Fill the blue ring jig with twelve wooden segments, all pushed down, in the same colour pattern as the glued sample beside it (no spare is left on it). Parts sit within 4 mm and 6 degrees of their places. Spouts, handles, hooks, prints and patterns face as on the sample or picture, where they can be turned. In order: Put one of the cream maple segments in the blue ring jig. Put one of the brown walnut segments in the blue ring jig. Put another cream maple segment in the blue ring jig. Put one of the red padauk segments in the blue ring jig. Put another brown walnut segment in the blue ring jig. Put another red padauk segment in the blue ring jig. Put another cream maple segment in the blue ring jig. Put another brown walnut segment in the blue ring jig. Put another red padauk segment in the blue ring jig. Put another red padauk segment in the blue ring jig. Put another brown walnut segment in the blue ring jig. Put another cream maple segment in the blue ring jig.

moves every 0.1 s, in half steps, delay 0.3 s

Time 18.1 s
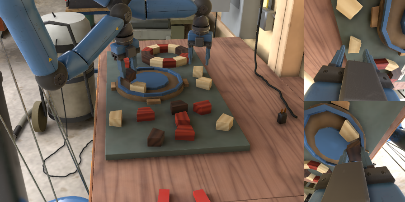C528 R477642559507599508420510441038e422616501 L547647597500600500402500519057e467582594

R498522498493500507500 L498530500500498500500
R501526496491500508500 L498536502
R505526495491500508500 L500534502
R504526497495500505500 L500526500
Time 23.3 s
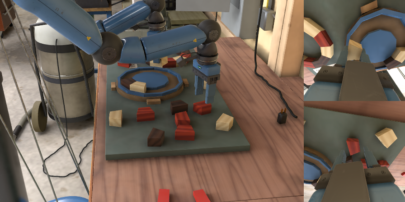C528 R544647521500600500542500409057e466594500 L506642593507600500460502408038e428612591

R500532502 L498524502500502512500
R500538502 L498528502500502510500
R500536502 L500526502
R500526500 L500526500
R498514500 L500528498
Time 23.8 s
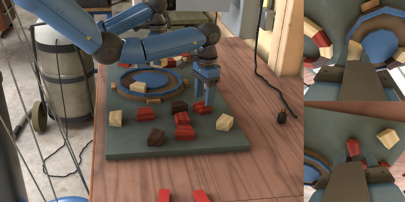C528 R544650521500600500542500409057e467594500 L506644593502600500460501408038e429612591

R498506500 L498530498
L498528500
L498514500
L498506500
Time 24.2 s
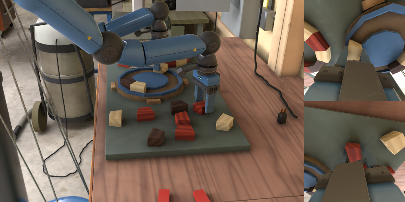C528 R544656521500600500542500409057e467594500 L506650593500600500459500409038e428612591

L498504500
hold
hold
hold
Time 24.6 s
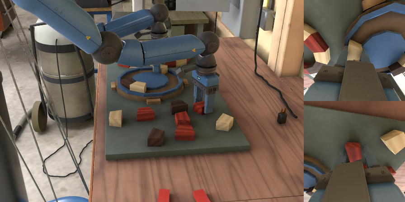C528 R544657521500600500542500409057e467594500 L506652593500600500459500409038e428612591

R500498500500500500460 L498504500500500500519
R500500500500500500460
R500500500500500500460
hold
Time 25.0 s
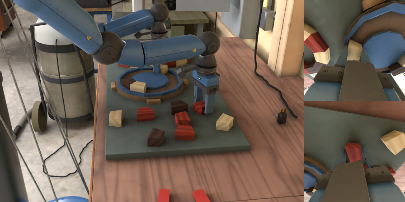C528 R544656521500600500542500409057e467594500 L506652593501600500459500409038e428612591

hold
hold
hold
hold
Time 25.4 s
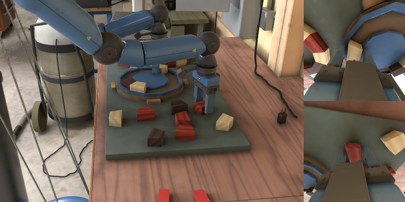C528 R544656521500600500542500409057e467594500 L506652593500600500459500409057e428612591

R500500500500500500460
R500500500500500500460
hold
hold
R500484500 L498486502500502500500
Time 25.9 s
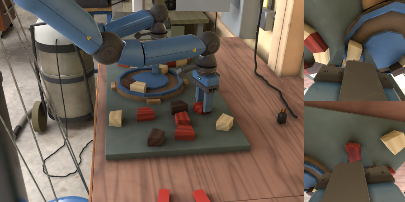C528 R544656521500600500542500409039e467594500 L506652593500600500459500409057e428612591

R500458500 L496462503500506500500
R492436512500504500500 L486454515501514496500
R477426530500508500500 L471464532502524489500
R460438552500508500500 L455480545504530489500
R449466570500508502500 L448490552505534491500
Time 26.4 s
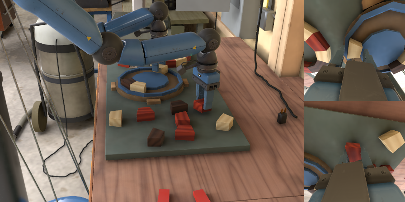C528 R544650521500600500541500409038e466594500 L505647594501600500456501410057e427612592

R443488581500510502500 L449496556505536495500
R442498583500510500500 L449500556508536497500
R444500583500510500500 L451502555508536499500
R442502583500510502500 L451500555508536501500
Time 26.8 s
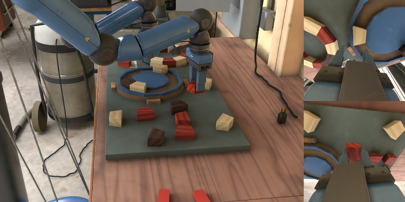C528 R535640534500600500535500406038e461597506 L496643604509600502436507423057e416616594

R442500583500510502500 L449500556508534501500
R442498583500510500500 L449500554508534501500
R442498583502508500500 L447500554507536503500
R442500583502508500500 L447500556507536503500
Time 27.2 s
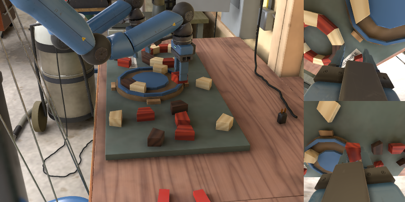C528 R523640550500600500528500404038e456599512 L486643615511599504420511441057e409618595

R442500583500510500500 L449500556507536503500
R442500583500510500500 L451502555507536505500
R445500579500510500500 L453504553505536505500
R447502577500508500500 L454510549503534506500
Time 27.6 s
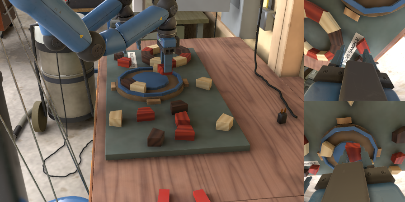C528 R511640569500600500522500402038e450599519 L474643627511599506407513465057e402619594

R455502567502506500500 L461512542503528508500
R466502549502506502500 L473512529501520506500
R477502529 L483510517499514504500
R488502514500502500500 L491506508
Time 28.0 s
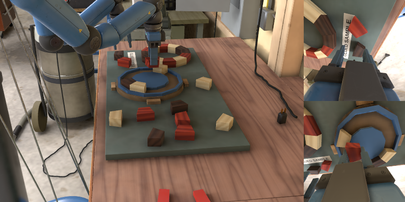C528 R497640589500600499514499401038e445596530 L463645640509599506401510494057e398619594

R497502507 L498502502500502502500
R500504502
hold
hold
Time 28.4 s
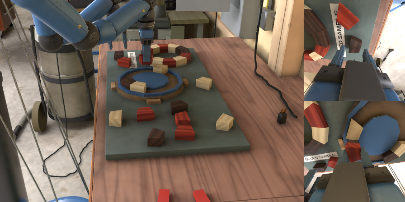C528 R492641595500600500511500401038e444595533 L459647643507600505400507503057e398619594

hold
R500514498 L498516500497502505500
R502528500 L496532503492502510500
R504530501 L498538502492500510500
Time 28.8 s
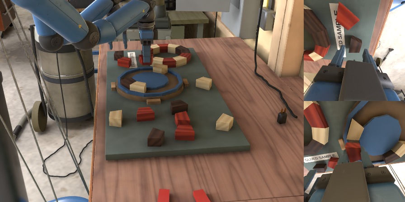C528 R493641595500600500511500401038e444595532 L459647643507600505400506503057e398619594

R506526501 L500536500495500507500
R506526501 L500526500
R502528500 L500516500
R498530498 L498506498
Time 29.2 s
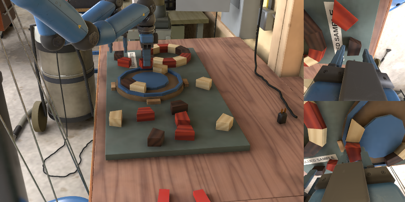C528 R493646595500600500511500401038e444595532 L459652644501600501400501503057e399619595

R498528498
R498516498
R498508498
R498506498
